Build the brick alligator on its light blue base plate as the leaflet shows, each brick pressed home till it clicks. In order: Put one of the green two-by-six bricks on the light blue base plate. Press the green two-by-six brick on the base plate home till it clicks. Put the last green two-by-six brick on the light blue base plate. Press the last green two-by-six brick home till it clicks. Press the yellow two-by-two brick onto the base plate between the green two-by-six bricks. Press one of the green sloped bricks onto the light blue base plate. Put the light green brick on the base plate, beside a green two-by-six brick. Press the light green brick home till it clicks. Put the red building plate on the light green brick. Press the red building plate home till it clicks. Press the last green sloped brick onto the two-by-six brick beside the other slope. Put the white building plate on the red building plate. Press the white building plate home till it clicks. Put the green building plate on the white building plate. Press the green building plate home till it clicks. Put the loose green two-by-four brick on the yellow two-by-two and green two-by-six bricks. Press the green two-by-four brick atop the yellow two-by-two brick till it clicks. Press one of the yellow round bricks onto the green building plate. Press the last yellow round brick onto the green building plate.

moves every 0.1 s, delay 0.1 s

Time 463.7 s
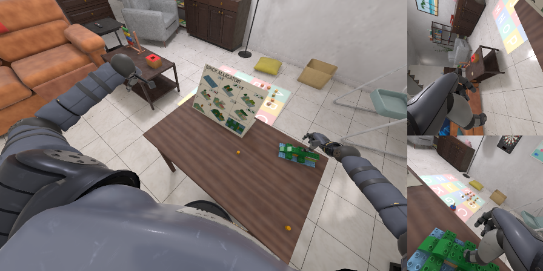C558 R640666339489597520533484593037t515511624i515582625m506544574r490540566l479539559e623596233 L413609389443582510482500402034t515487624i515420625m506456574r490460566l479461559e387580297

R500508500
R500510499
R499514499
R499519499
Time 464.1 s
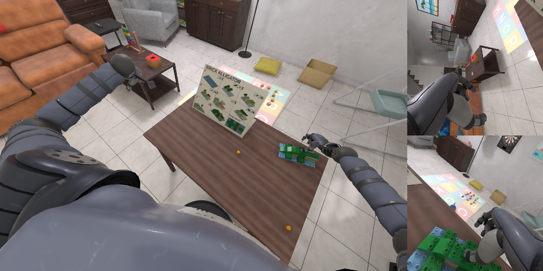C558 R640668339489597521533484593037t515511624i515582625m506544574r490540566l479539559e623597234 L413609389443582510482500402034t515487624i515420625m506456574r490460566l479461559e387580298

R499522499
R500520499
R499520498500500500500
Rt499501501
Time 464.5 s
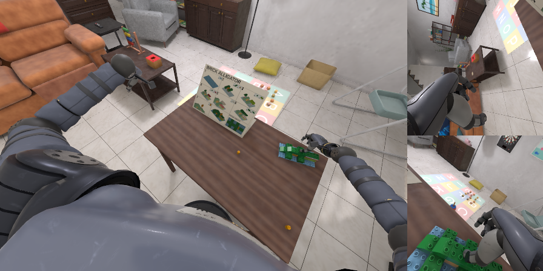C558 R641669340489597520533485593037t516511624i515582625m506544574r490540566l479539559e623597237 L414609389444582510482500402034t515487624i515420625m506456574r490460566l479461559e388580299

hold
R498518498t498505501i500496500
R499506499t498505501i500495500
R499494499500500500500i500495500
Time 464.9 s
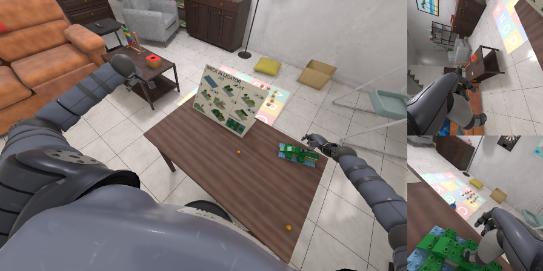C558 R641669339489598519533486593034t516513624i515580626m506544574r490540566l479539559e623597236 L414609389444582510482500402034t515487624i515420625m506456574r490460566l479461559e388580298

R500488497501501500500t499504500i500495500
R498486489t500504500
R491489474500502501500t500502500i500496500
R488492462499504502500t501509499i501490499m500500498r500500498l500501499
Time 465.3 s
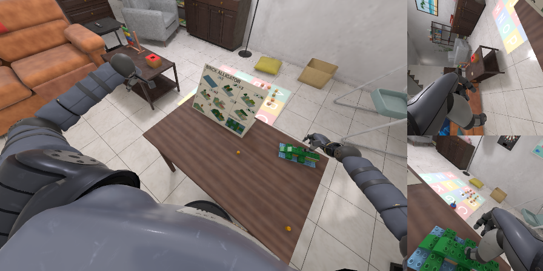C558 R639665336489598518534486593027t515517624i515575626m506544574r490540566l479539559e624595230 L413609388443582510482500402034t515487624i515420625m506456574r490460566l479461559e386580297

R486497455499506502500t500501500i500499500m500499500r500499500l500500501
R484499452499507502500i500502500m500500501r500500501l500500501
R482500450498508503500m500500501r500500501l500500501
R481501451498508503500
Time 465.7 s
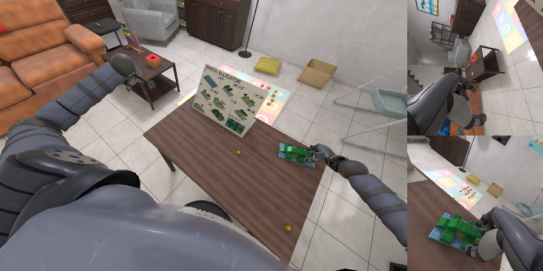C558 R632663315488598518544489589023t515520624i515573625m506543574r490540566l479539560e627592206 L413609389443582510482500402034t515487624i515420625m506456574r490460566l479461559e387580297

R480502451499510503500e499487460
R480502451500512504500
R479502452500513504500
R478503452500514503500
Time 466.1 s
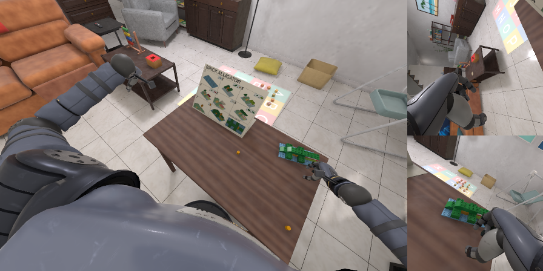C558 R625663296486597519556492583024t515519625i515574625m506544574r490540566l479539560e627588192 L413609389443582510482500402034t515487624i515420625m506456574r490460566l479461559e387580297

R478503452500516503500
R477504454500517504500
R478504457501518504500e481500468
R479504459501518503500e477504469
